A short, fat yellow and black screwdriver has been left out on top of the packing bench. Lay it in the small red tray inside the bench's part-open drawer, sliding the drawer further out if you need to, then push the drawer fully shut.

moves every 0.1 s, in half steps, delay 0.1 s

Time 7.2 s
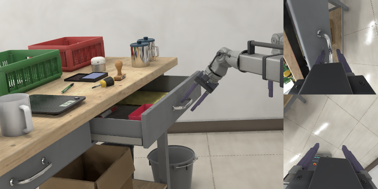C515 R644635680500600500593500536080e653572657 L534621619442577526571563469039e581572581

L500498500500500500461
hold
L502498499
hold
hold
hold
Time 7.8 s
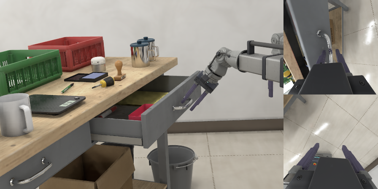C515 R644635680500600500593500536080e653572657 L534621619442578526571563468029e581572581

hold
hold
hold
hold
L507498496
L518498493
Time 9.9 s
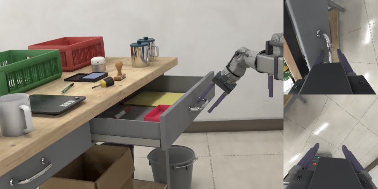C515 R644635680500600500593500536080e653572657 L549621613442578525571563468044e594572573

L512498495
L513498494
L510498494
L507498496
hold
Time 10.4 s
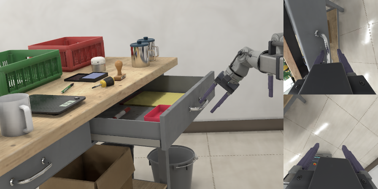C515 R644635680500600500593500536080e653572657 L551621611442577525571563468044e596572572

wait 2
R500496500 L499496498
R500484500e500488500 L499486498e499488498
R502468499e500472500 L500470500e499472498
R500454497e502460499 L502454499e502460496
R500442497e500454500 L502442499e506454495
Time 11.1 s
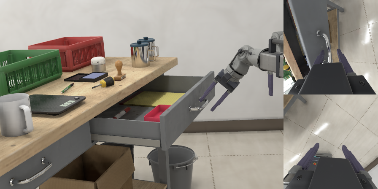C515 R644632680500600500593500536080e653570657 L551618612442577525571563468044e596570572

R500436500e500454500 L502436499e508454493
R500440500e500454500 L500442500e503454495
R500440500e500456500 L500446500e500456497
R502438499e500454500 L500444500e500454497
R502440499e500454500 L502446499e500454497
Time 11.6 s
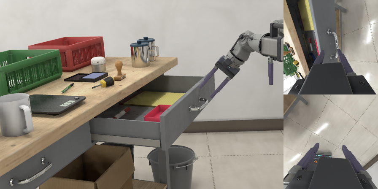C515 R644620680500600500593500536080e653557657 L551605612441576526570565469044e597557572

R502440499e500454500 L502446499e500454497
R499442498e500456500 L499448498e499456498
R499450498e500456500 L499456498e494456500
R500466500e500468500 L502470499e494468500
L502488499
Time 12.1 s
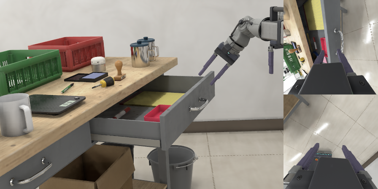C515 R644607680500600500593500536080e653544657 L551593611442577526570564469044e597544572

hold
hold
hold
L490494501506494500500
L477490501511486501504
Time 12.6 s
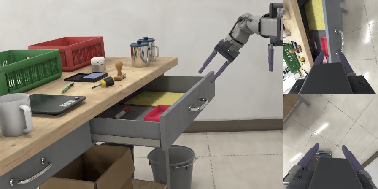C515 R644606680500600500593500536080e653543657 L552592611442577525571563468044e597543572

L457484502518474503500
L440480501525462505506
L432476503531456505500
L430476502532454504503
L430476502532454504500
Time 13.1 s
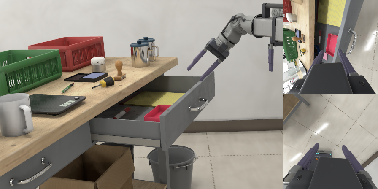C515 R644606680500600500593500536080e653543657 L540588612434572523573568500050e591543575

L428478501531454505503
L428478501531452505500
L429480500534452505500
L430482502534452505500
L431484499531454505505
